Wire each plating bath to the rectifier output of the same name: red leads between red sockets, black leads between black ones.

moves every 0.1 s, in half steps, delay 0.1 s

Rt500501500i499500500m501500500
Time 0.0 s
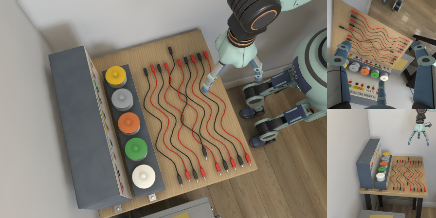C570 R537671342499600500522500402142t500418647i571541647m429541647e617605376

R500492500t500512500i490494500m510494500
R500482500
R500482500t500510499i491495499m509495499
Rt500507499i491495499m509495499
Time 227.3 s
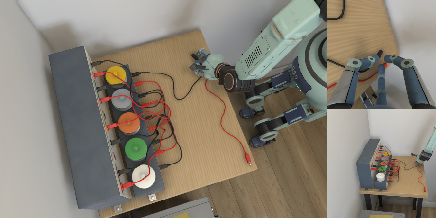C570 R528745391463565567560462570016t500484647i513508646m486508646e586626364

R489522525
R493526511498500501500
R496520500498492501500
R495510496500484500500
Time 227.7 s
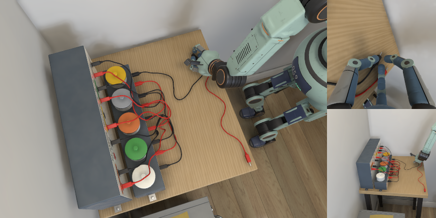C570 R525749397465565568562462568016t500484647i513508646m486508646e582630366

R495506496500482500500
R495506496500482500500m500499500
R496506498500482500500
R496506498500482500500t500499500
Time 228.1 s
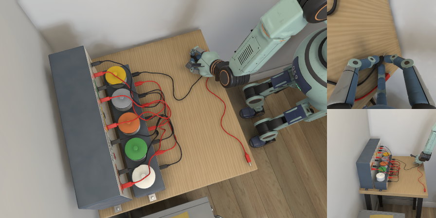C570 R524751396457565563554462575015t500486646i513508646m486509646e582630367

R499506498500488500500t500503499i494496497m506495497
Rt500507497i488493493m511491493
R500506500t500510495i485491491m515488490
hold
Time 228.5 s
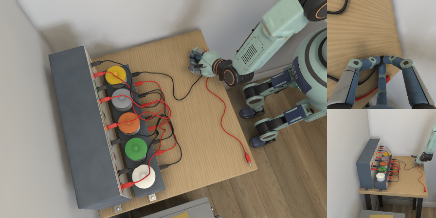C570 R523752395451564559547462580008t500489645i508505644m488509646e582630367

R501506502i493496496m513488491
hold
Rt500508496
R501504502
R501494502i492496496m512487492
R503482501
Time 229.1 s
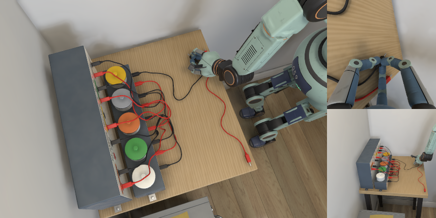C570 R523752395451564559547462580005t500489644i505503642m489509645e582630367

R505466497t500507497i496499498m510488493
R507454492t500506498i501501501m508490495
R507450489t500506497
R507454489
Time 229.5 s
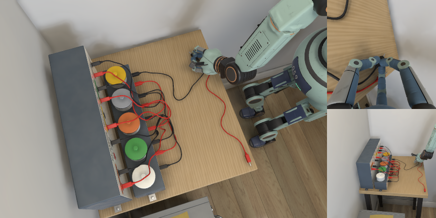C570 R524745394451565559547462580004t500488646i503502641m489508646e587625368

R505472493t500507496m507490494
hold
Rt500505498i501500501m505492496
Rt500504498i503502501m503493497
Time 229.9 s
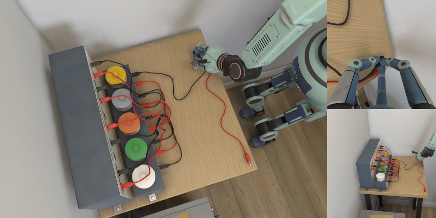C570 R525739393451565559547462580004t500487646i504503642m489507646e591621369

Ri503501501
Rt500505498
R494492494500496500500m504494497
R480470477502486499500
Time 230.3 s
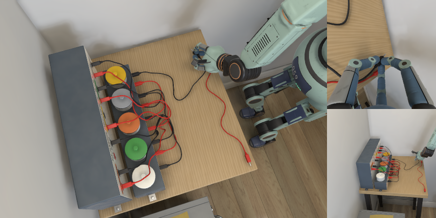C570 R525739393452565559547462580007t500487646i506504643m488507646e591621369

R466448457503476498500
R455430438505468497500
R447418429505462497500
R444414426506458499500
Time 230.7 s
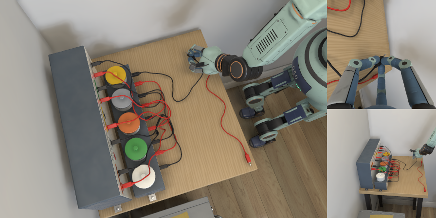C570 R518729384443564552533459585007t500487646i507504643m487507646e597616369

R438420425506458499500
R433428421508456498500t500506497i498499499m506493496
R429440416509454499500t500507496i497498498m507492495
R423452415508454502500t500508495i495497497m509491494
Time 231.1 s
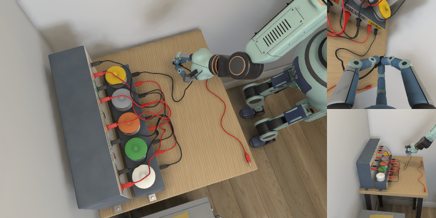C570 R505711367431563536504454589007t500487646i506503643m487507646e605612371

R418464414508454502500t500509495i495497497m510490493
R415480413508454502500t500510495i495497497m512489492
R414490411508452502500t500511495
R412496412508452502500
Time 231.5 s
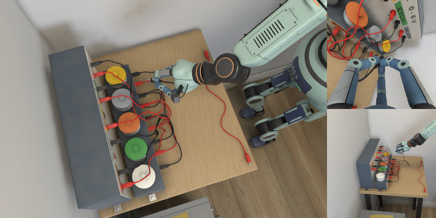C570 R487703347422561515476448582004t500487645i503501641m488507645e600615368

R418498422506458503500
R429506441504472502500
R439516462502484503500
R448522477501492502500
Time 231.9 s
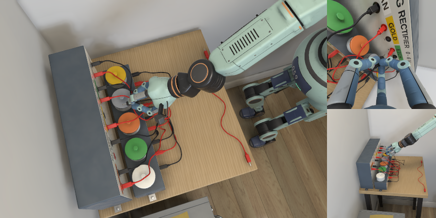C570 R470703330420559495454444569003t500488646i502501640m488507645e590623364

R460522486
R478512494t500508496i501500501m508491495
R493504500t500507496m507491495
Ri502500501
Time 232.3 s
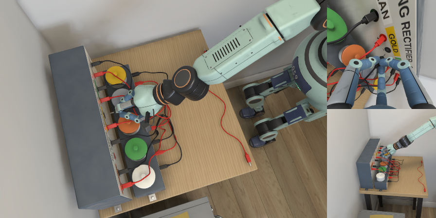C570 R462706326420559493452443567003t500488646i502501641m488507646e583630361

Ri501500500
hold
Rt500505498i504502502m503494498
Ri503502502m504494497
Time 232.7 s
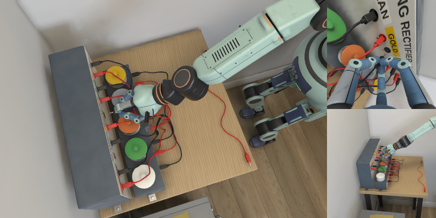C570 R462706327419559493452443567004t500487645i504501641m488507646e583630362

hold
R497500499m504494497
R491500496501496497500
R485500495501494497500
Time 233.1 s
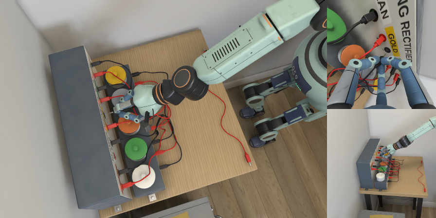C570 R461706326419559493452443567007t500487646i506503643m488507646e583630361

R484500496499494498500
R486500496
R486500496
R488500495
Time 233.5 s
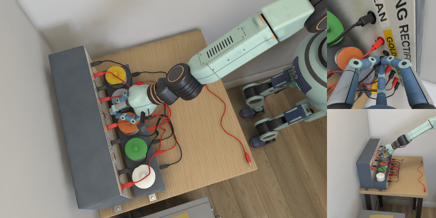C570 R458706325421560490449444565007t500487646i506503643m488507646e581633362

hold
Rt500506497i498500499m506494496
Rt500507496i497499498m507493495
Rt500508496i495498497m509492495
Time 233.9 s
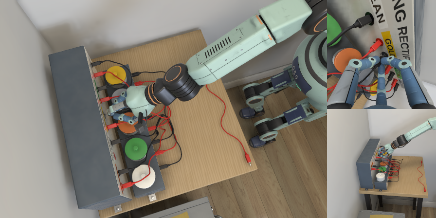C570 R457706325421560490449444565007t500487646i506503643m487507646e580634361

Rt500509496i495497497m510491494
Rt500510495i495497497m511490493
Rt500511494m512489492
hold
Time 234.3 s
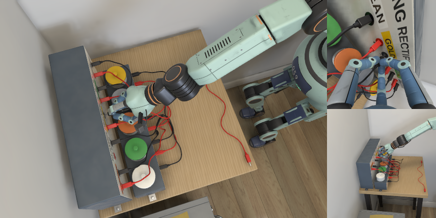C570 R457706325421560490449444565004t500488645i503502641m488507645e580634361

R496502498t500515492i491495494m517487489
R491502496t500517490i489493491m520485485
R486502496499502503500i489493491
R484504496t500518490
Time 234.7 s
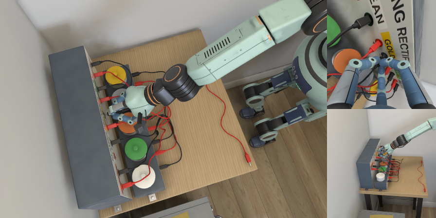C570 R456706325420560490449444565002t500488645i502501640m488507645e580634361

R485504497500500500500
R485504497i490494494
R484506496i491494494
R482506497
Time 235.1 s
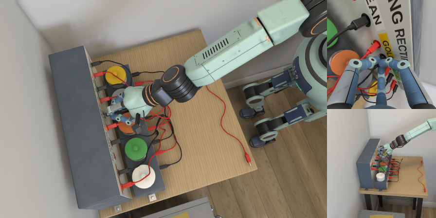C570 R455706324420559490450444566002t500488645i501500639m488506645e579636361

R482508497t500518490i490495493m523488485
R482508497
hold
hold
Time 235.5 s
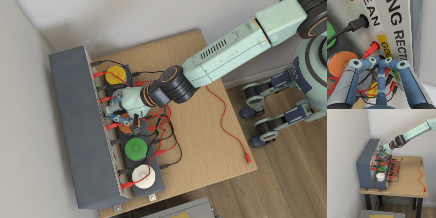C570 R454706324420560490450444566001t500488645i500500639m488507645e578637360

R493506500
R499506503t500514492i494497496m518490488
R515500505t500504498i504502503m507496496
R533492513500498500500t500496501i513507507m497501501
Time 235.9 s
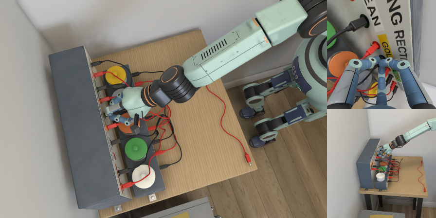C570 R455706324420559490450443566002t500488645i501501640m489508645e579636360

R563480521500492500500t500494502i515508507m494501502
R587472526499484498500t500494501m493500502
R591480517496470498500t500496501i506503502m496501501
R582492506495456496500t500499500
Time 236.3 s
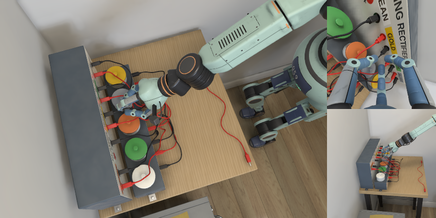C570 R468702328421559483444444561020t500482647i515508646m484509647e587625365

R570502497494450494500
R561508490496448493500
R554510485496446493500
R550508483496446493500
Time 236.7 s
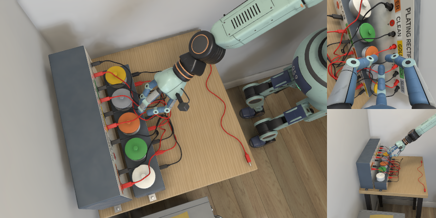C570 R483702326435561454424447538021t500481647i516509647m484509647e594618373

R548506484498448492500
R548504484498448492500
R551506484498446492500
R555510482498446492500
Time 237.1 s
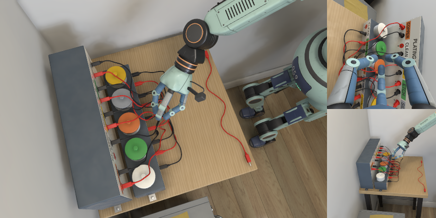C570 R494703322460562433413452507021t500481647i516509647m484509647e593618376

R565518481499446491500
R579526480499448491500t500501500i499500500m501500500
R593538481500452493500t500506498i493496497m507496497
R602546480501458495500t500503500i498499500m503499500
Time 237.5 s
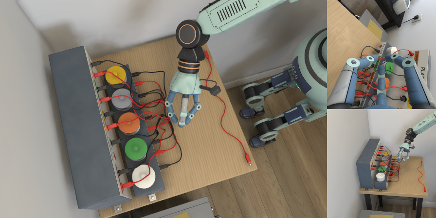C570 R510707318491564423414457474020t500482647i516509647m484509647e589621377

R606552480501466495500t500507497i491495496m509495496
R604554484500474496500t500499501i501501501m499501501
R603556487501480497500
R604560488501484497500
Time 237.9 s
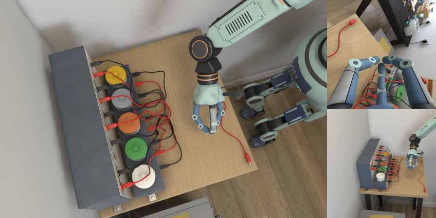C570 R533719314510564424421459455009t500486646i511506645m490506645e589621375

R604560488501486497500
R600560489501486497500
R586558489501488497500
R570556490501490497500
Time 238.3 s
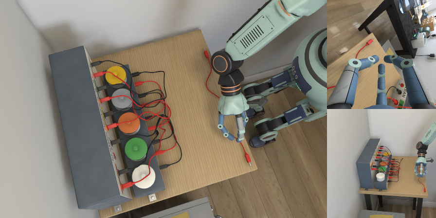C570 R555732311519564425425460447014t500485647i513507646m487508646e591620372

R542554489
R517550490502498499500
R504530495
R499510498
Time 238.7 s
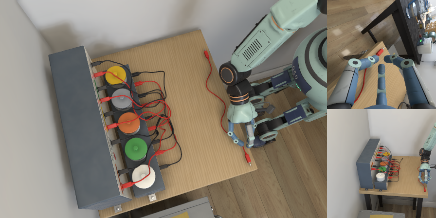C570 R563743309522564427427461444015t500484647i513508646m487508646e587625368

R500500500
hold
hold
hold
R503506482
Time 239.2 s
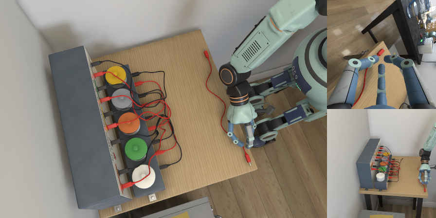C570 R563743309522564427427461444015t500484647i513508646m487508646e586625368

R509514463500502500500
R512518456501504502500
R512518461501504502500
R508522474
